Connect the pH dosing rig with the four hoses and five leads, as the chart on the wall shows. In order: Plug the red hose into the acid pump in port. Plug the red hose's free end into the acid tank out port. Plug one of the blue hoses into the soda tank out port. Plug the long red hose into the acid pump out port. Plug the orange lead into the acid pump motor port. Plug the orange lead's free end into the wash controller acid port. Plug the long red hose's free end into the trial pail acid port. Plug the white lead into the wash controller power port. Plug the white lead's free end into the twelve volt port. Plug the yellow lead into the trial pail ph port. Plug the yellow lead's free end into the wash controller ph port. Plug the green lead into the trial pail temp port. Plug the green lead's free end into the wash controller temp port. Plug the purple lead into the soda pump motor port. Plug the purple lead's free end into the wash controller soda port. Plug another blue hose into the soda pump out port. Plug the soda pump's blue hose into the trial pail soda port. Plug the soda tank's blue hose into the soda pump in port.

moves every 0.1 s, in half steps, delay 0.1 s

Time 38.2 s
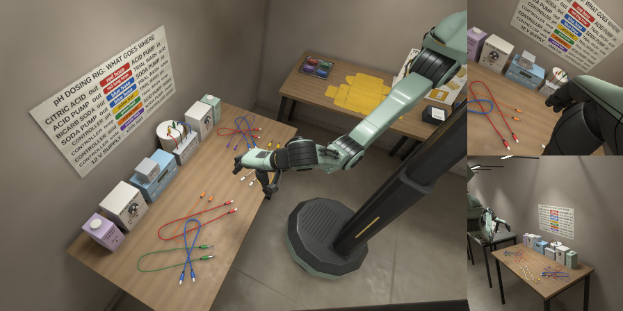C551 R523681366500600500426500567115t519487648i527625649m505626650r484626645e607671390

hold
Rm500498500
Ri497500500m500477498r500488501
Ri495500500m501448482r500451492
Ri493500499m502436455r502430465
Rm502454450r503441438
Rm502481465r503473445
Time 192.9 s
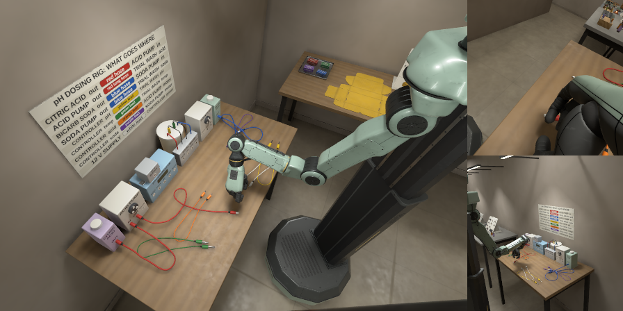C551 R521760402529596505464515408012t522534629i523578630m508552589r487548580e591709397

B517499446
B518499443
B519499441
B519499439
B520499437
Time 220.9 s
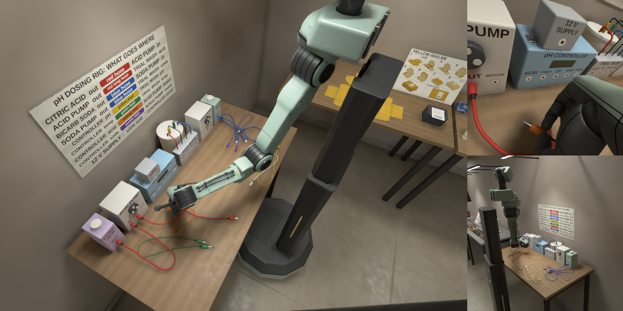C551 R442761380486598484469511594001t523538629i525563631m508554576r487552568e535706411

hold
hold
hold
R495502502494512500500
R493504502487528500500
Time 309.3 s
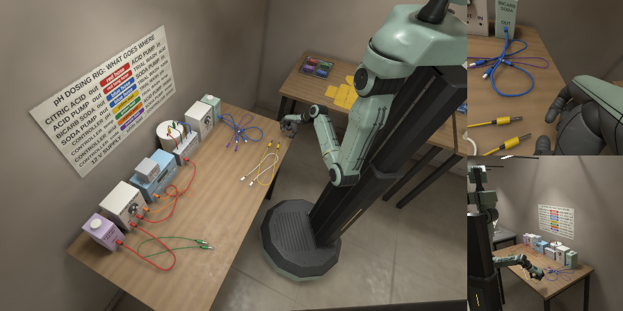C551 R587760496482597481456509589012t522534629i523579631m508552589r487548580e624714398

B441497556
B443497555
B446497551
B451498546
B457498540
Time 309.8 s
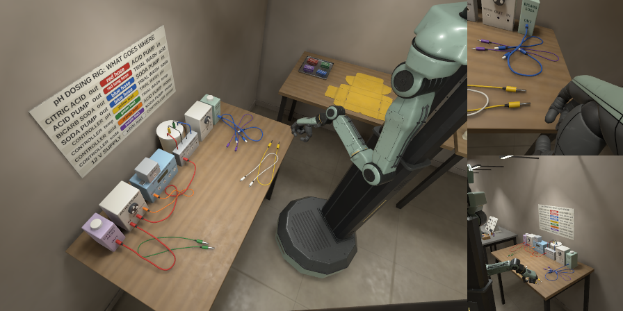C551 R604760489486597478438509578012t522534629i523579631m508552589r487548580e662714401

B463498535
B471499528
R497500501 B479499519
B487499512
hold
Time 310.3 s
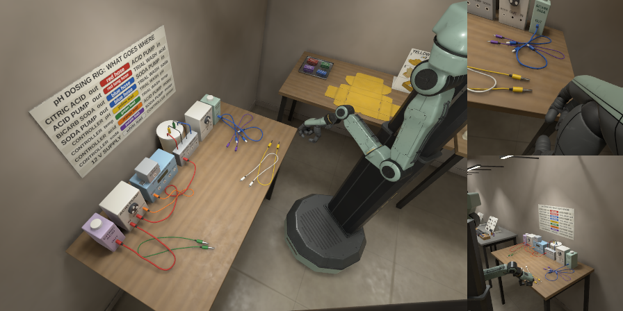C551 R614760487489597476430509571012t522534629i523579631m508552589r487548580e684714407

R498500499 B504499502
B513499504
B521500508
B528500511
B534500513
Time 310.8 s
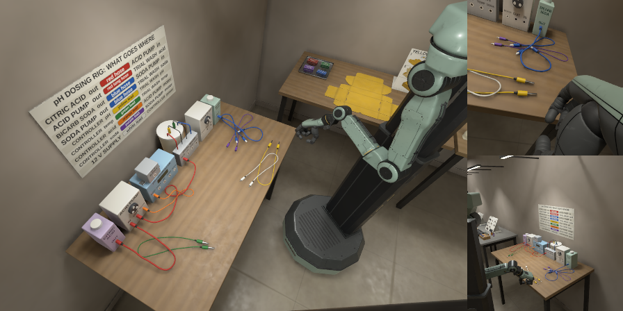C551 R608760484489597476429509570012t522534629i523579631m508552589r487548580e680714405

B540500514
B546500515
B551501515
B555501517
B559501516
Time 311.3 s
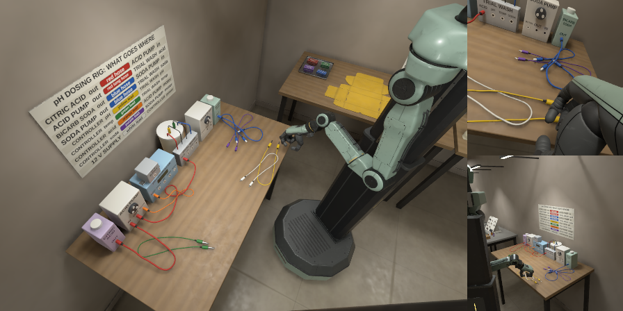C551 R583760469490597476426509567012t522534629i523579631m508552589r487548580e660714394

B561501516
B561501517
B561501516
B560501516
B558501515
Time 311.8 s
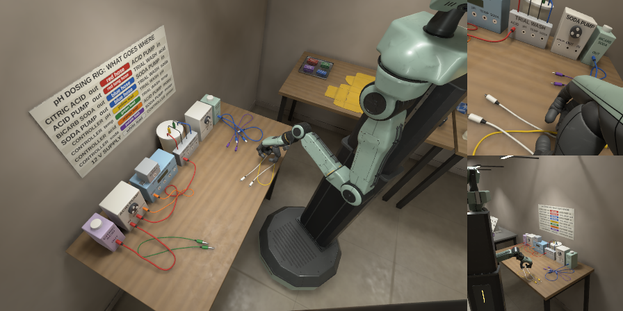C551 R548760446492597475422509562012t522534629i523579631m508552589r487548580e627714374

B555501514
B551501513
R502500501 B546501511
B540501509
B534501507
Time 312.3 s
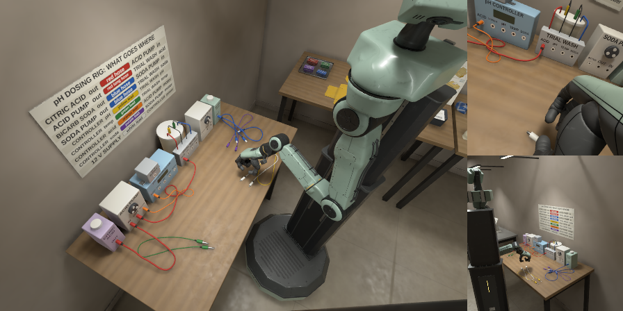C551 R525760429493597475420509559012t522534629i523579631m508552589r487548580e609714362

B527501506
B520501503
B512501501
hold
hold
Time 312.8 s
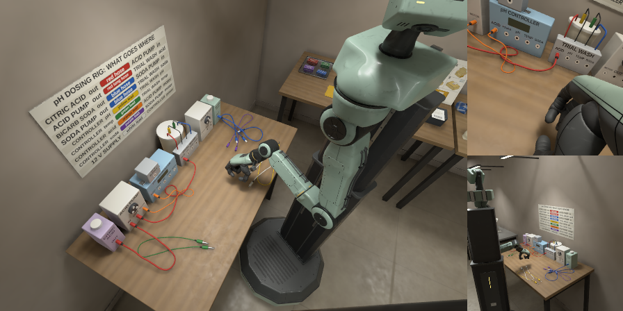C551 R514761421494597475418509557012t522534629i523579631m508552589r487548580e598714354

hold
hold
hold
R498498499 B500500500
R500482500
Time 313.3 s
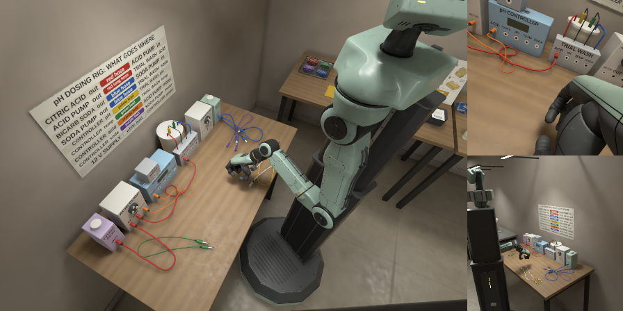C551 R515760421494597475419509557012t522534629i523579631m508552589r487548580e598714354

R504468501
R509472505
R515484510503498499500
R531504520505494498500
R549526529506492496500
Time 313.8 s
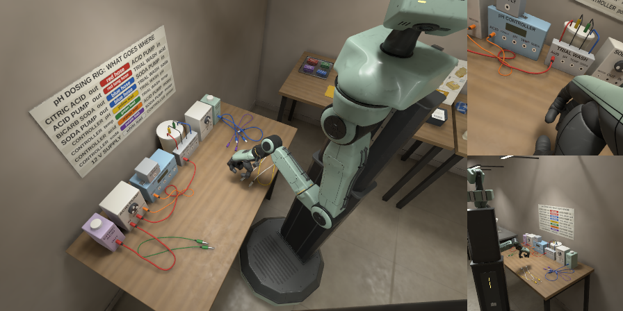C551 R519756424495597477417509556012t522534629i523579631m508552589r487548580e596714354

R564540539508492496500
R573544544508490495500
R565540537508490495500
R549536529508494496500
R528532517505496498500
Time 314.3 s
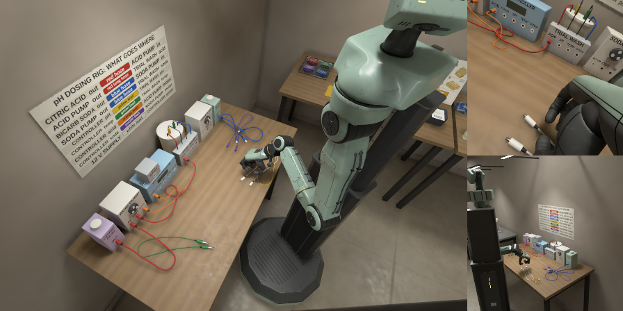C551 R535766433499598483414508550012t522534629i523579631m508552589r487548580e591714351

R511526506
R501514503
hold
R500500500
hold
R501500498
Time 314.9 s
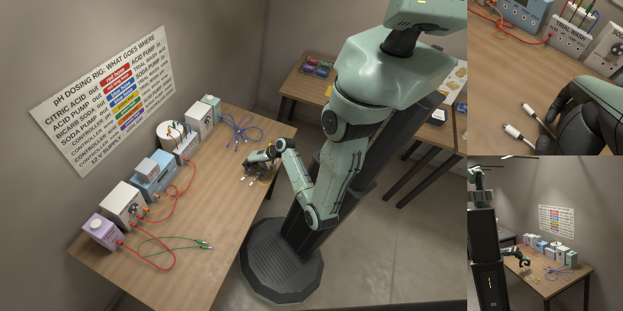C551 R537770435500599484413508549012t522534629i523579631m508552589r487548580e589714351

R499502487500502506500
R498506471497504514500
R498510461497506520500
R496514458499506521500
R499518470499504515500
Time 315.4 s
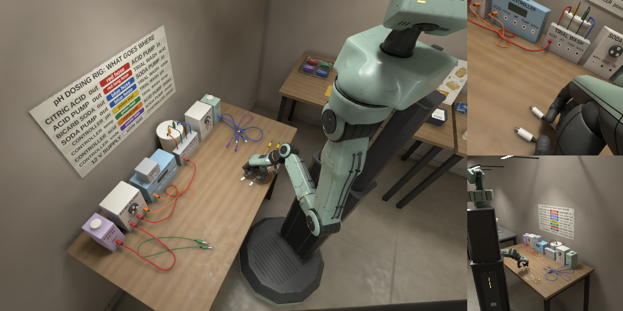C551 R536772428488598483414499552012t522534629i523579631m508552589r487548580e590713345

R499520485
R499524497499500502500
R500530500
R502530501
R500528500
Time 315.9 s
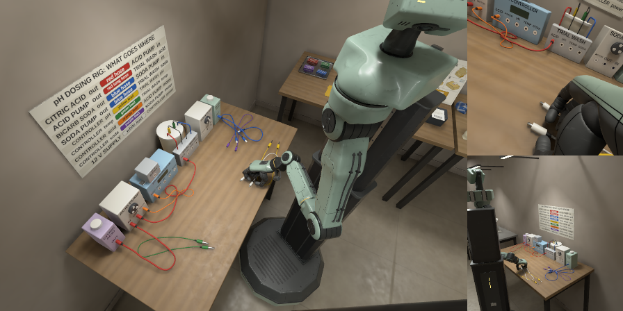C551 R536779425483597482415495553012t522534629i523579631m508552589r487548580e589711340

R500516500
hold
R500504500
hold
Rt500500501i501498500
Rt500504501i501495500
R500506500i501495500
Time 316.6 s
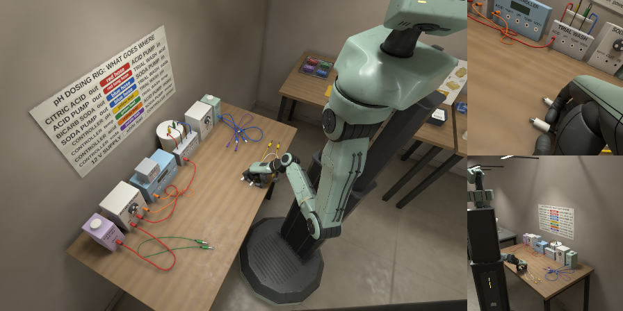C551 R536781426483597482415495553010t523535628i524578631m508552589r487548580e589711341

Ri500495500
Rt499502500i500495500
Rt499502500i500495500
Ri501495500
Rt499502501i501495500
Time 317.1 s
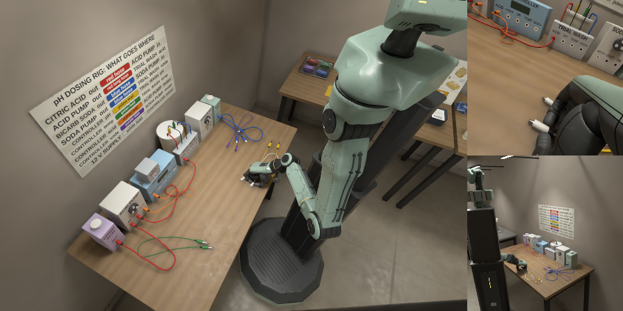C551 R536781426483597482415495553003t523539628i524570631m508552589r487548580e589711341

Rt499503501i500497500
Rt499501500i500498498
Rt500506498i501494496m500500498r500500497
R497502501t501510495i502489493m500500496r500500496
R497486503497502501500
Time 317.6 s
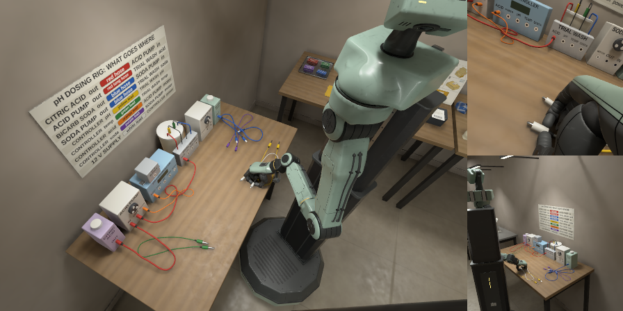C551 R536781425483597482415495553000t523540628i525567630m508552589r487548579e589711341

R493464506495504502500t501510496i502490495m500500496r500500496
R490448509494506504500t500506498i501494497m500500496
R489440513492508504500t500503499i500497499m500500496r500500497
R486434516488510504500m500500496r500501497
R483428517487512506500t501504499i501496498m500500496r500501497
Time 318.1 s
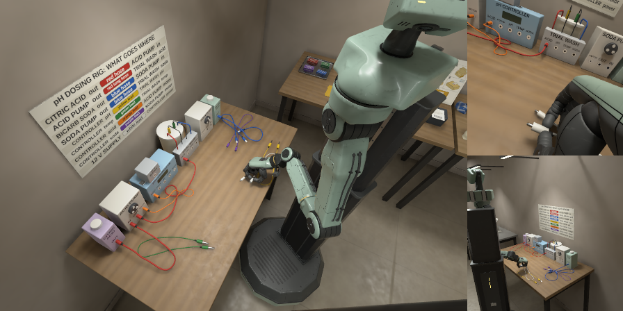C551 R534771427480596479418496557000t522541628i525566630m508552582r487548573e589712342

R482422521486512508500t501505498i501495497m500500496r500501497
R481414523485512507500t501506498i501494497m500501497r500501497
R481406523482514508500t501507497i501493497
R479400522483514511500t501508497i501493496m500501499r500501498
R479396522482510513500i501492496r500502499
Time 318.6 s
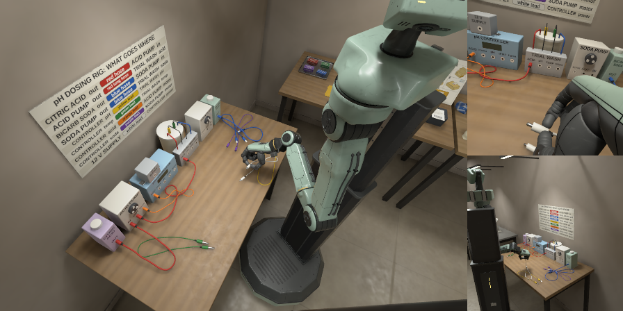C551 R529748433471591469426499567000t522541628i525566631m508553577r487550568e588714351

R480394520482508513500m500501499
R482394521482508513500t502509496i502491496
R482392521482508515500
R480392520482508515500
R478394518484506515500
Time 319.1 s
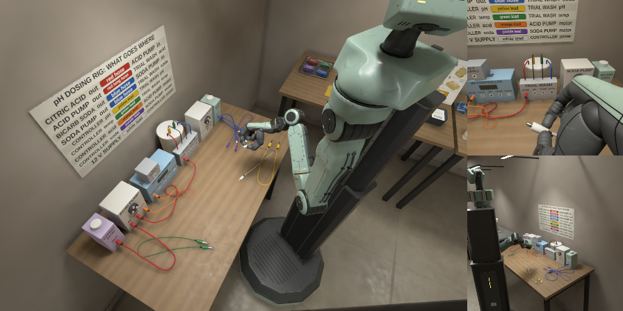C551 R522718438457580459433502574000t523541628i525565631m508554576r487552567e584717369

R475394516484506515500
R473396515483506517500
R469396514483506517500
R470394512483506517500
R468394512485504518500
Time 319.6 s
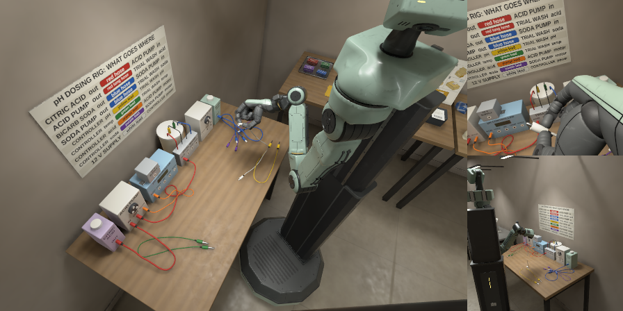C551 R515687442444566450437505578000t523541628i526565631m508554576r487552567e580715392

R467398513485504518500
R463398514484502515500
R460398517485500511500
R456400520488500508500
R454402521489498507500
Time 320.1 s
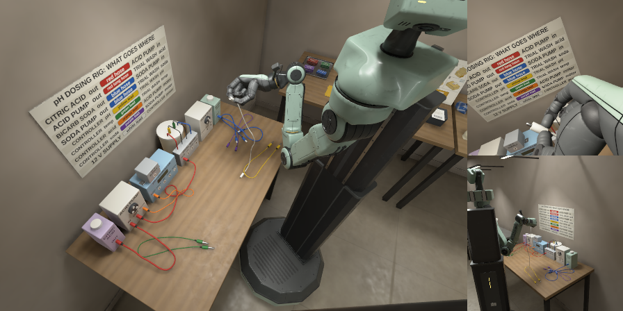C551 R504658445435550443438508578000t523541628i526565631m508554576r487552567e572707417

R452406520489496507500
R454410519489498507500
R463426514492500505500
R475448510494500504500
R488472504497500503500i500493496
